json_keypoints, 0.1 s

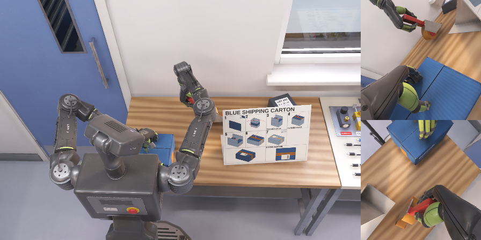R 585 -258 1020, -1 -71 -71, -15 70 -70, 16, tips 15 31 124, 21 62 124, 5 63 124, -13 58 122, -28 61 109. L 375 -32 941, 1 0 -100, -91 41 -1, 59, tips 14 -9 124, 21 -83 125, 4 -82 125, -13 -85 122, -28 -87 109. Base. Camera -545 -336 2331, 61 9 -79, 6 -100 -7
{"right": {"points": [586.3, -172.8, 1104.9, 588.1, -270.5, 1032.8, 582.6, -245.1, 1007.4], "thumb": [15.0, 31.0, 124.0], "index": [20.8, 61.8, 124.3], "middle": [4.8, 63.0, 124.1], "ring": [-12.8, 58.1, 121.5], "little": [-27.6, 60.7, 109.0]}, "left": {"points": [374.2, -32.1, 1061.0, 339.1, -16.5, 940.8, 410.9, -48.5, 941.3], "thumb": [14.4, -9.1, 124.3], "index": [21.1, -83.3, 125.1], "middle": [4.2, -82.2, 124.9], "ring": [-12.5, -84.5, 121.7], "little": [-27.5, -86.9, 109.0]}, "base": [0.0, 0.0, 0.000]}

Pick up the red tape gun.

{"right": {"points": [586.1, -157.4, 1079.8, 585.1, -254.5, 1008.4, 582.1, -240.5, 992.6], "thumb": [17.9, 60.1, 112.0], "index": [20.2, 48.5, 119.6], "middle": [4.7, 50.9, 118.4], "ring": [-12.7, 59.7, 122.3], "little": [-27.7, 60.7, 109.1]}, "left": {"points": [374.0, -31.7, 1058.0, 338.5, -16.0, 937.8, 410.4, -48.0, 938.1], "thumb": [15.0, -10.9, 124.8], "index": [21.1, -83.9, 125.1], "middle": [4.1, -84.1, 125.5], "little": [-27.3, -86.2, 109.0]}, "base": [0.2, 0.0, 0.000]}
